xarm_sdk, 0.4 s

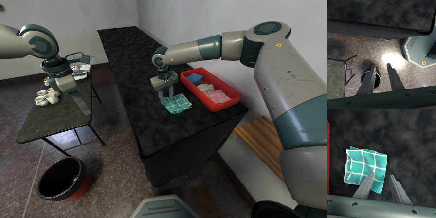R 653 -79 57, 4 -12 -99, -33 94 -12, 49. L 516 289 162, 0 0 -100, -82 -57 0, 35. Base. Head -6 46. Camera 136 -7 523, 69 -7 -72, -10 -100 0
right.set_servo_cartesian([652.6, -78.9, 57.5, -172.9, -0.1, -160.5])
right.set_gripper_position(326)
left.set_servo_cartesian([516.3, 288.5, 161.6, 179.9, 0.1, -55.2])
left.set_gripper_position(231)
base.move(0.0, 0.0, 0.0)
head.move(-5.7, 45.8)

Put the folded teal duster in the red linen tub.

right.set_servo_cartesian([654.8, -81.8, 27.0, -172.0, 0.1, -159.7])
left.set_servo_cartesian([516.2, 288.3, 161.7, 179.9, 0.1, -55.2])
base.move(-0.1, 0.0, 0.0)
